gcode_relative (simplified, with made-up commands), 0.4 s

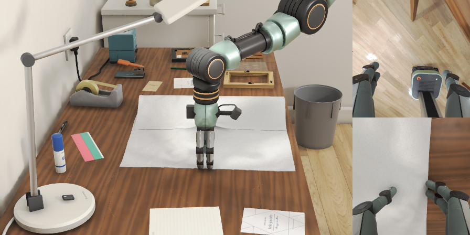R 628 -296 736, 0 0 -100, 72 69 0, 60, tips 0 -39 145, 12 38 146, -12 38 146. L 543 238 819, 0 0 -100, 0 -100 0, 126, tips 0 75 145, 12 -74 147, -12 -74 147. Camera 1500 615 1429, -59 -69 -42, -75 66 -2

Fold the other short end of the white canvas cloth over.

T1 G91 G1 X-4.4 Y-4.0 Z-3.2 A0.0 B0.0 C0.0 S6.6
T1 M100 (thumb) 0.0 32.9 -10.2
T1 M100 (index) 0.0 -26.3 -6.3
T1 M100 (middle) 0.0 -26.0 -6.3
